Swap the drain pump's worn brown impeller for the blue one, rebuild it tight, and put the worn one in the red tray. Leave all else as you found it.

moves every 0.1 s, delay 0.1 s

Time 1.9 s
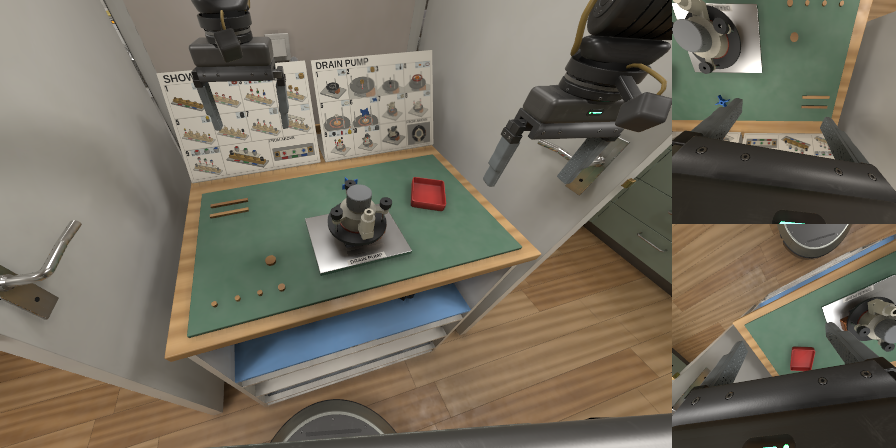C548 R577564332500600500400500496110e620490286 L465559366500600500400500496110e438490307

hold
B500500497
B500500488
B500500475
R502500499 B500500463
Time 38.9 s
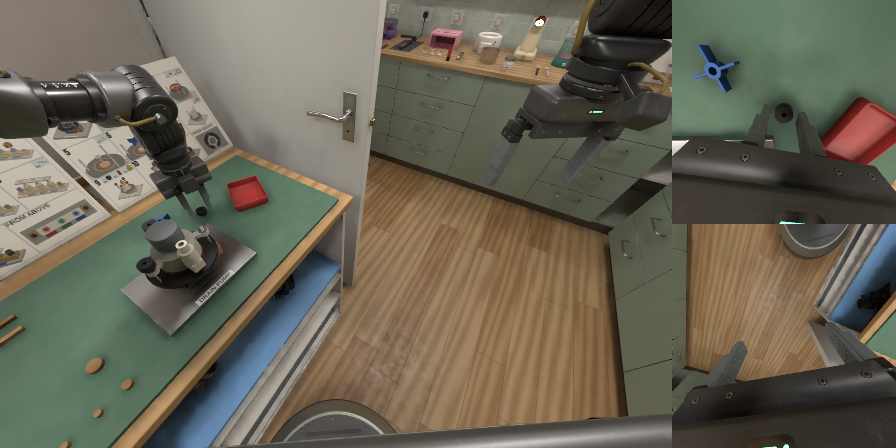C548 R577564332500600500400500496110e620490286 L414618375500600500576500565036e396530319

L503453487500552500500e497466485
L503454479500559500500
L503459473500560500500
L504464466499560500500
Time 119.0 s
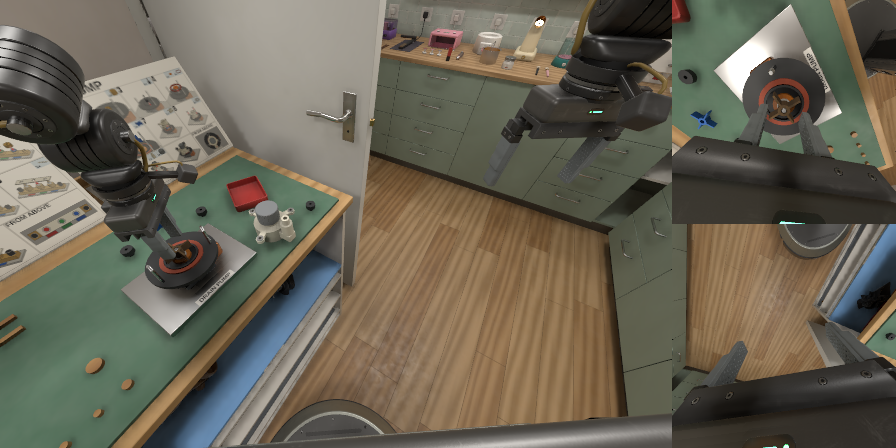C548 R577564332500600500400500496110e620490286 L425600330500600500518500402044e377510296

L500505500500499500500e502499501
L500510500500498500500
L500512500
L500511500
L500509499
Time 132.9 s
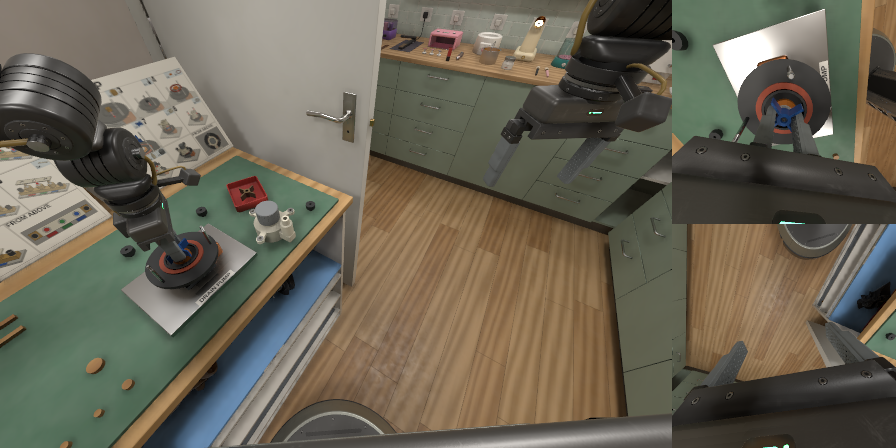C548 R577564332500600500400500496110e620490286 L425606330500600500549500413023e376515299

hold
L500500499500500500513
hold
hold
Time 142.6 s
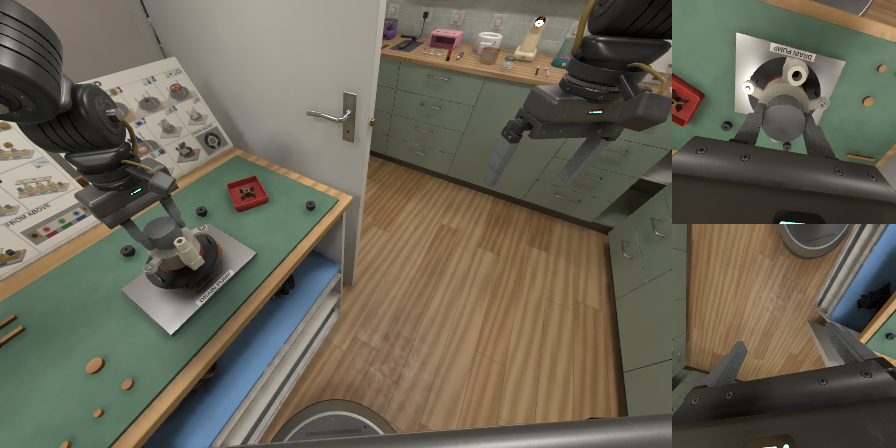C548 R577564332500600500400500496110e620490286 L425593330500600500445500417051e379503293

L500504500
hold
L500499500
hold
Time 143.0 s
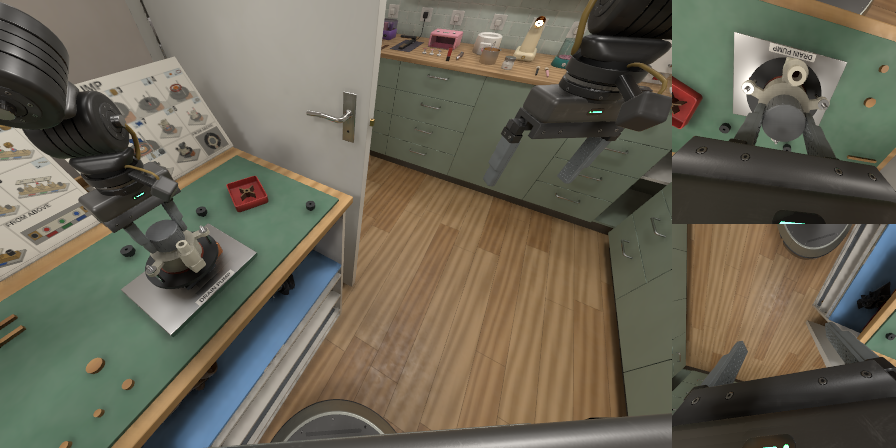C548 R577564332500600500400500496110e620490286 L425594330500600500445500417051e379504293

hold
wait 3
L501500500500500500517
hold
hold
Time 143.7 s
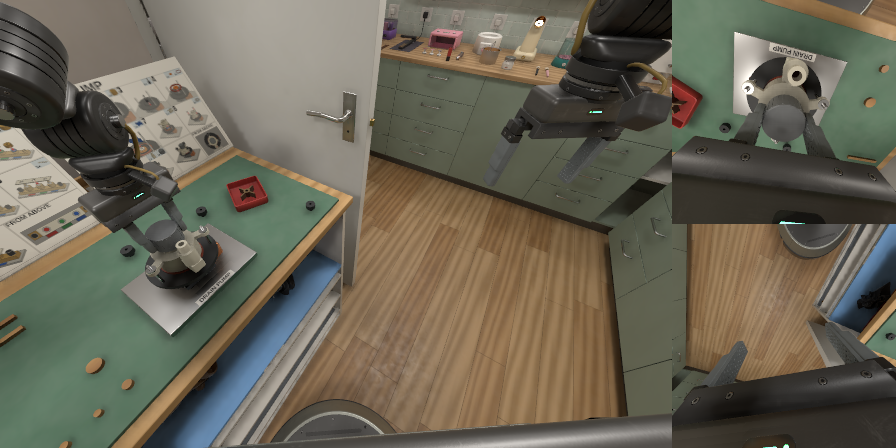C548 R577564332500600500400500496110e620490286 L425594330500600500445500417051e379504293

L500500500
hold
hold
hold
hold
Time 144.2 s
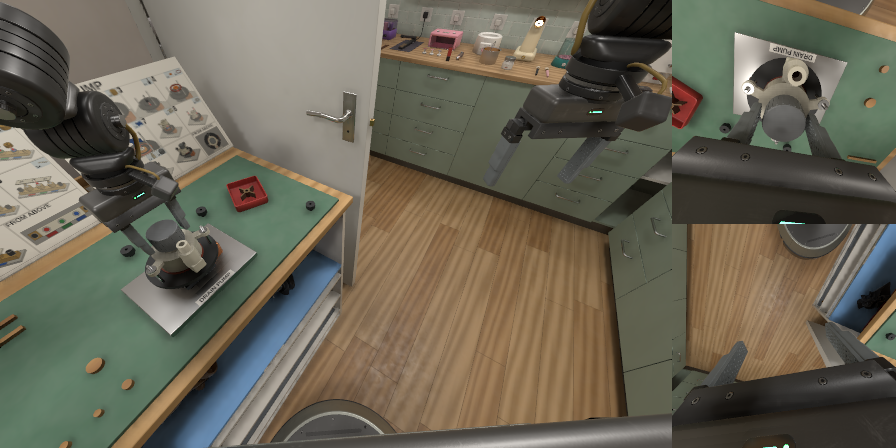C548 R577564332500600500400500496110e620490286 L425594330500600500445500417068e379504293

L500499500
L500490500
L500477500500500500460
L496467502500500500460
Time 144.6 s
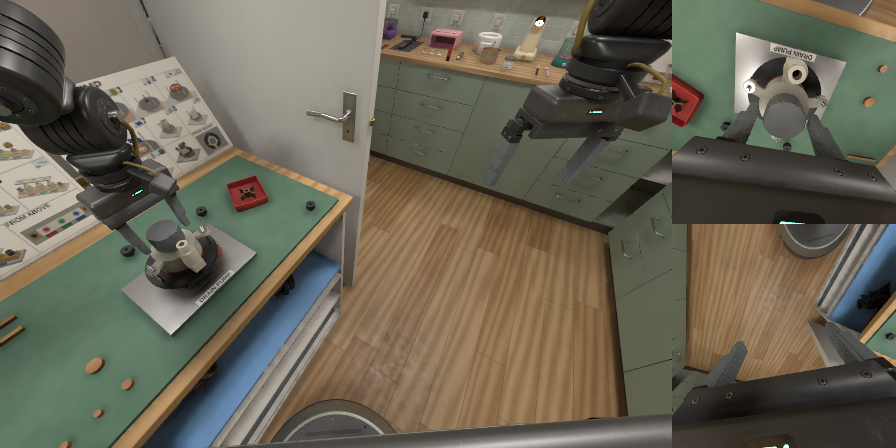C548 R577564332500600500400500496110e620490286 L425592330500600500445500417068e379503293

L489465504500500500460
L479482510500500500469
L471504515
L472527515
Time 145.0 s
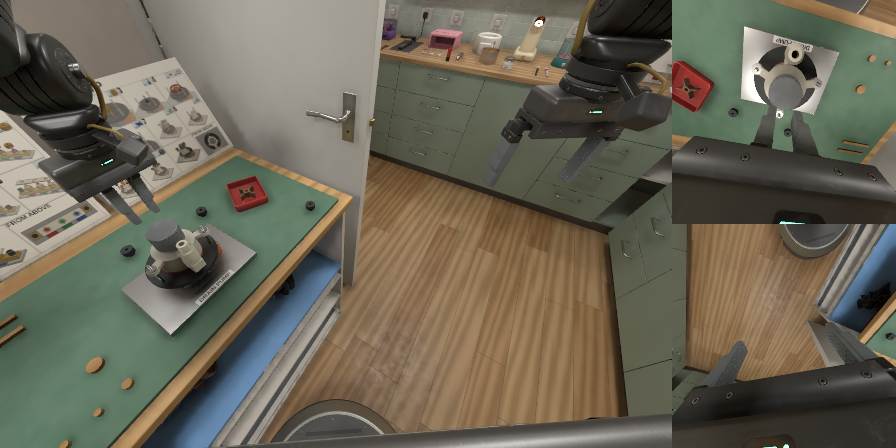C548 R577564332500600500400500496110e620490287 L419582333500600500445500417020e378498288

L480539511e491520510
L490537505e494518510
L496526501e496513507
L500514499
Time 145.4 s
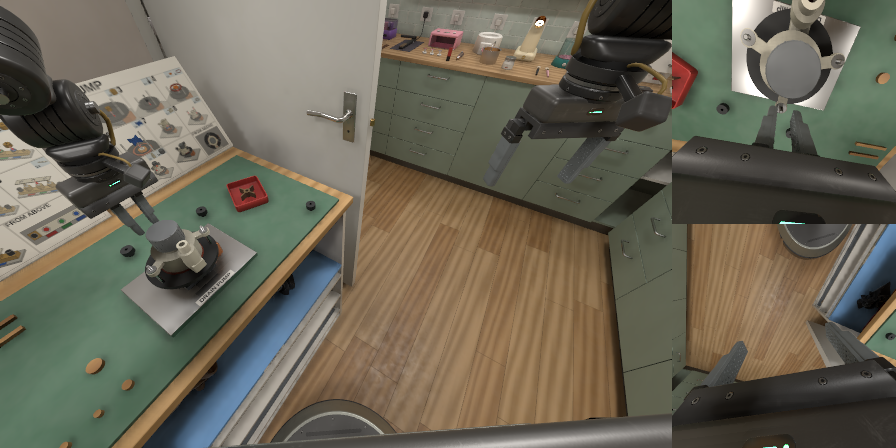C548 R577564332500600500400500496110e620490286 L412595337500600500445500417020e375506291

hold
L500501500
hold
hold
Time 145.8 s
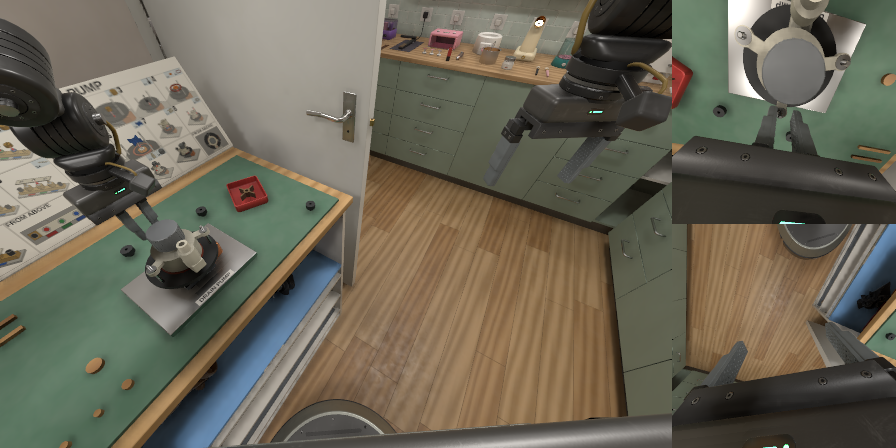C548 R577564332500600500400500496110e620490286 L412598337500600500445500417020e374508292

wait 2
L500501500
hold
L500501500
L500501500
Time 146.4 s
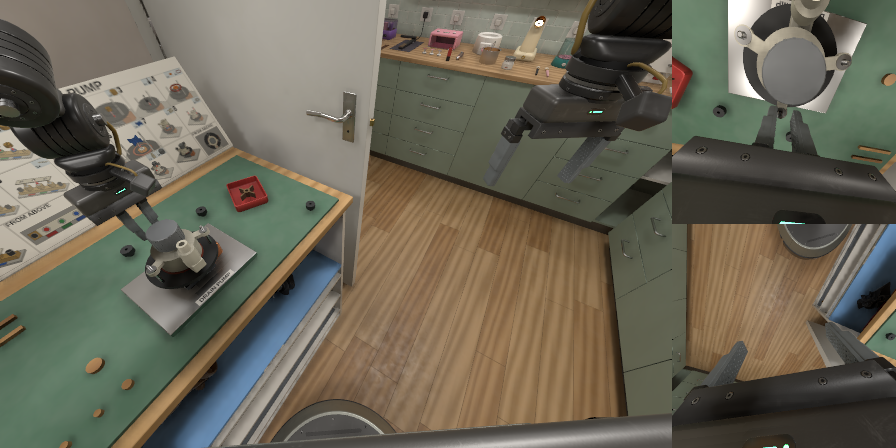C548 R577564332500600500400500496110e620490286 L412598337500600500445500417020e374508292

hold
L500501499
L500500500
hold
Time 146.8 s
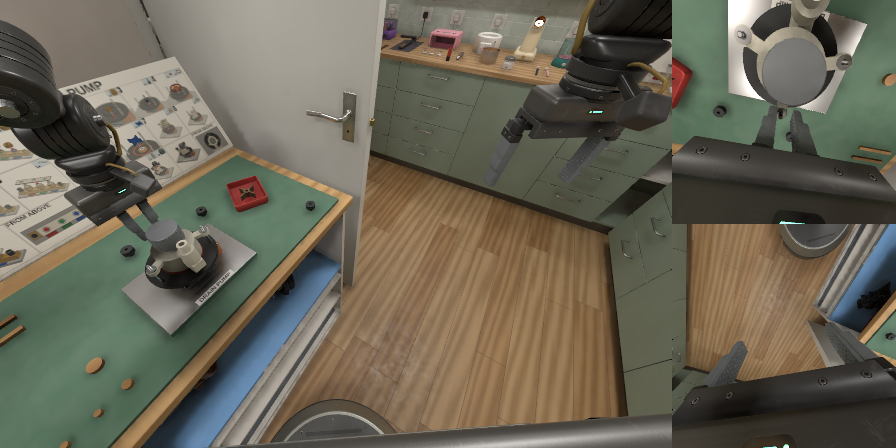C548 R577564332500600500400500496110e620490286 L412598337500600500445500417020e374508292

L500500500
hold
hold
hold
L501500502
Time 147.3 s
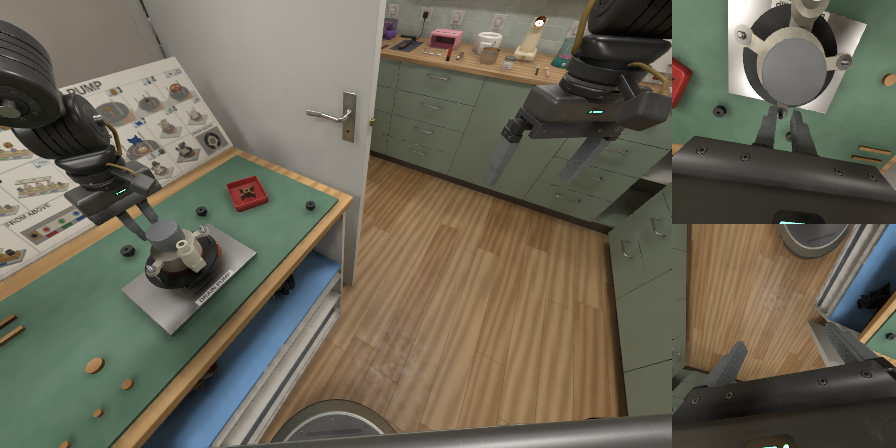C548 R577564332500600500400500496110e620490286 L412598337500600500445500417020e374508292

L502499503
L502500503
L501501501
L499501498
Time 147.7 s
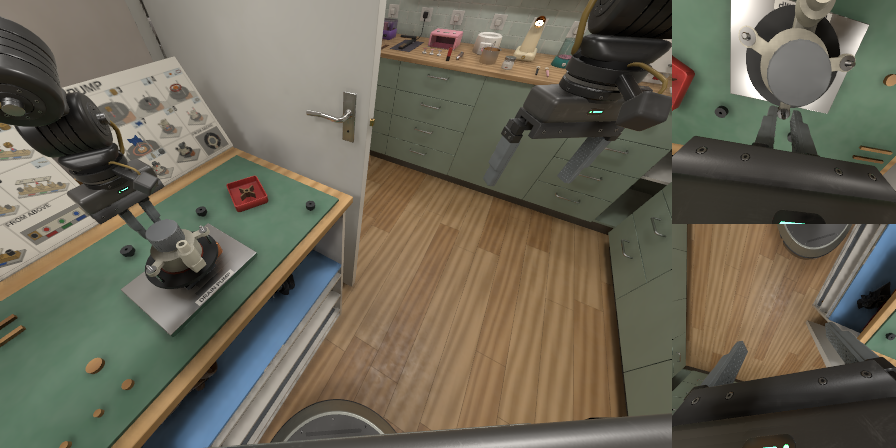C548 R577564332500600500400500496110e620490286 L412598338500600500445500417020e375508293

L498500497
L500500501
L503500505
L503500503
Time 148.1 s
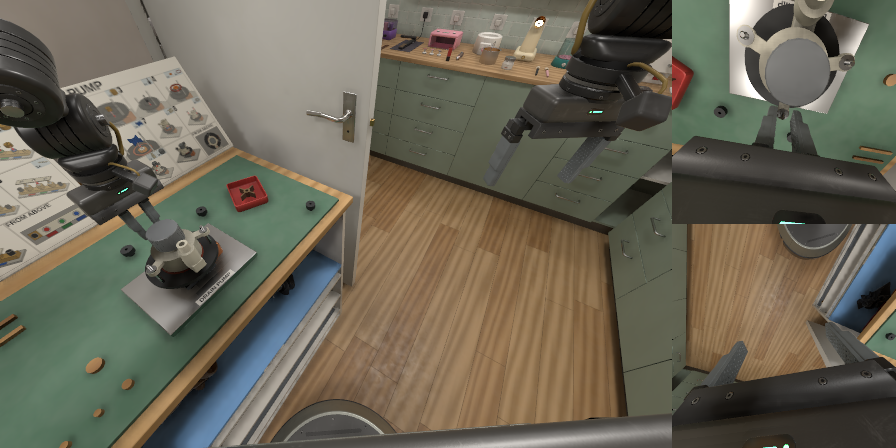C548 R577564332500600500400500496110e620490286 L412598338500600500445500417020e375508293

L500498499
L499487498500497500500
L500474499500493500500
L507460500500485500500
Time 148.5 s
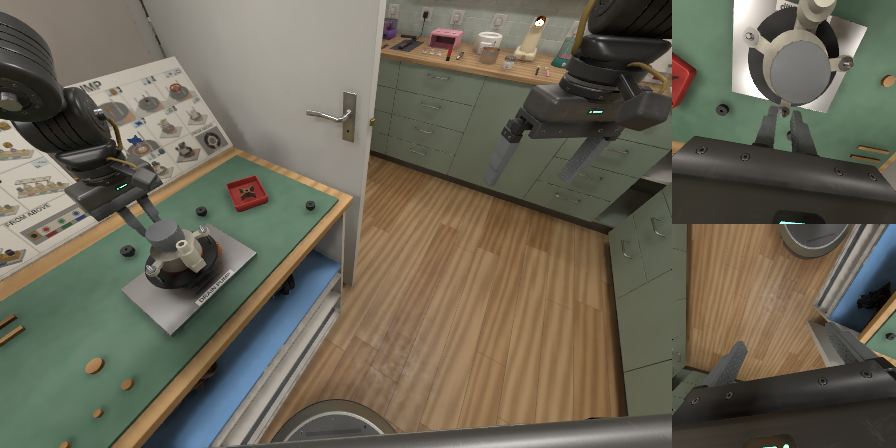C548 R577564332500600500400500496110e620490286 L413595338500600500447500415020e375507292

L515453500500478500500
L528460501500475500500
L538477501500475500500e525483509
L543502502499475500500e525495519
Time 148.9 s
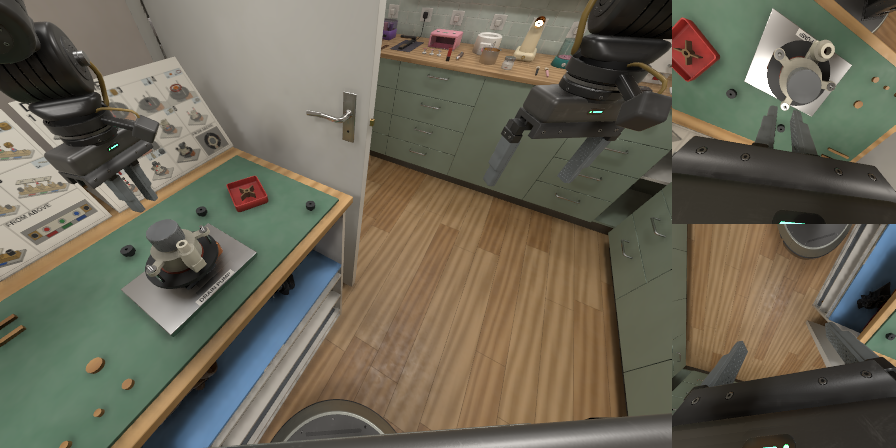C548 R577564332500600500400500496110e620490286 L420579338500600500475501403020e380499290

L541524502500474500500e521508526
L530540502500474500500e512519528
L518544501500477499500e505523525
L508537500500485499500
